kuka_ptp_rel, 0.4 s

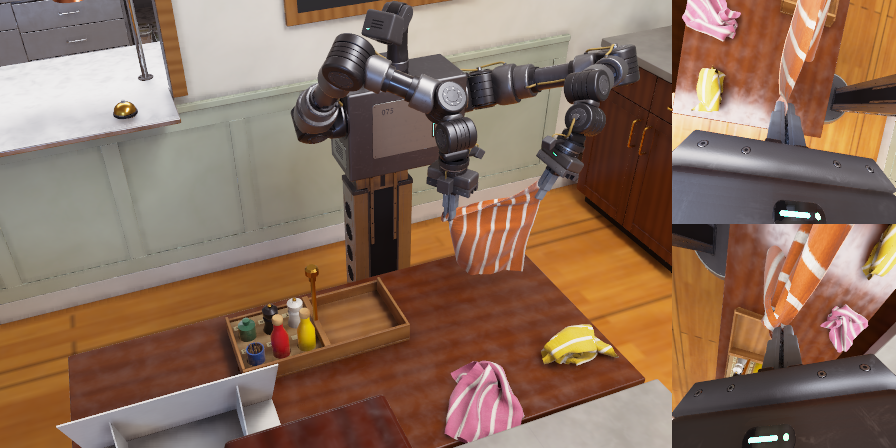R joints 138 1 -128 94 -50 46 -122, 509 -54 329, -2 -1 -100, 82 57 -2, 3. L joints 117 44 -98 107 -66 33 74, 507 192 322, 0 -47 -88, -100 -1 1, 2. Torso joints 764. Base. Camera 1743 -709 1272, -78 24 -57, 32 95 -4

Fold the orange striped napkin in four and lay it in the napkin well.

R: PTP_REL {A1 -1.24, A2 0.35, A3 2.83, A4 -1.59, A5 -3.91, A6 0.07, A7 14.50}
R: GRIP(3.2)
L: PTP_REL {A1 0.21, A2 -0.22, A3 0.08, A4 -0.34, A5 -0.20, A6 0.28, A7 -0.05}
L: GRIP(2.9)
